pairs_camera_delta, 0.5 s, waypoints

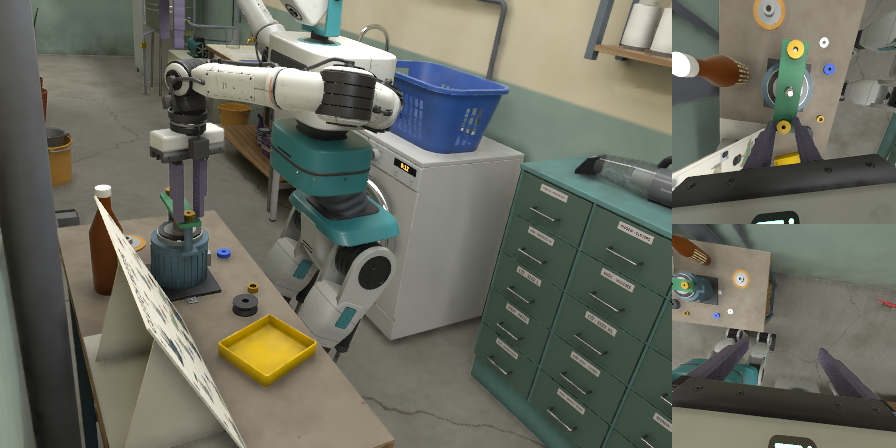R -412 -465 1398, -11 90 43, -48 -43 77, 128. L -285 -22 1080, -11 90 43, 69 -24 68, 33. Base. Camera 1432, 11 -90 -43

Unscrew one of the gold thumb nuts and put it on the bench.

R: position x=+0 y=+0 z=+0 | L: position x=+0 y=+0 z=+0 rotation rx=-7.2 ry=+56.4 rz=+27.2
